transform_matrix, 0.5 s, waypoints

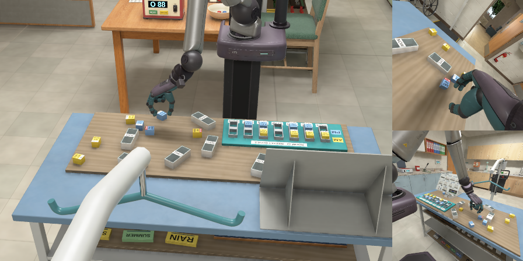R 461 -283 94, -1 1 -100, 2 -100 -1, 39, tips 15 20 125, 23 74 126, 6 74 125, -10 40 66, -21 39 60. Base. Camera 1992 23 1037, -83 -10 -55, -11 99 0
matrix: 1.000 0.016 -0.007 0.461 0.016 -1.000 0.009 -0.283 -0.007 -0.009 -1.000 0.094; gripper: 0.039; thumb: 0.015 0.020 0.125; index: 0.023 0.074 0.126; middle: 0.006 0.074 0.125; ring: -0.010 0.040 0.066; little: -0.021 0.039 0.060
base: 0.000 0.000 0.000

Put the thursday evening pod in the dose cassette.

matrix: 1.000 0.017 0.003 0.458 0.017 -1.000 0.004 -0.374 0.003 -0.004 -1.000 0.071; thumb: 0.015 0.019 0.125
